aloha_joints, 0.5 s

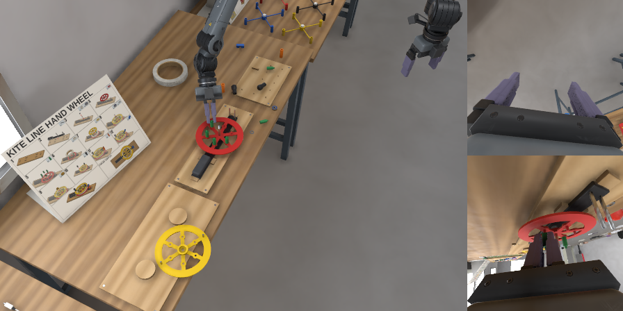R joints -15 37 -3 32 -9 28 38, 235 -662 868, 70 -15 -70, 21 98 0, 11. L joints 16 -10 -31 84 0 -103 32, 463 -19 1117, 0 0 -100, 0 100 0, 94. Torso joints 742. Base. Camera 1260 -938 2097, -55 20 -81, 34 94 0
[0.284, -0.173, -0.536, 1.468, 0.003, -1.799, 0.558, 1.00, -0.258, 0.654, -0.057, 0.557, -0.155, 0.491, 0.665, 0.12, 0.742, 0.000, 0.000, 0.000]

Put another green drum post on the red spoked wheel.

[0.284, -0.173, -0.536, 1.468, 0.003, -1.799, 0.557, 1.00, -0.249, 0.651, -0.062, 0.542, -0.154, 0.497, 0.661, 0.28, 0.742, 0.000, 0.000, 0.000]
